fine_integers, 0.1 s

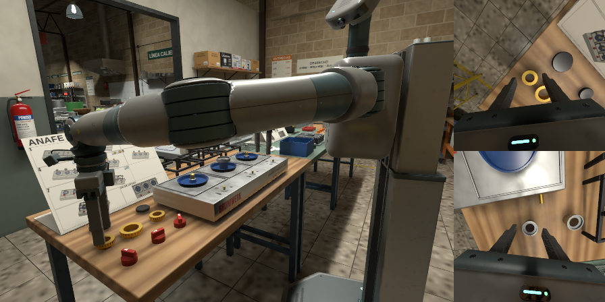R 429 -357 67, 0 0 -100, 84 -54 0, 69. L 663 506 43, 0 0 -100, 59 -81 0, 70. Base. Camera 166 920 375, 34 -91 -23, -94 -34 -3
42904,-35660,6671,27565,15043,34,6916,66299,50575,4320,29865,9726,17,7002,0,0,0

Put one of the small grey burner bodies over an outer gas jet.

43022,-35742,4598,27560,15042,26,6916,66324,50565,4302,29867,9755,33,7002,-7,9,-2
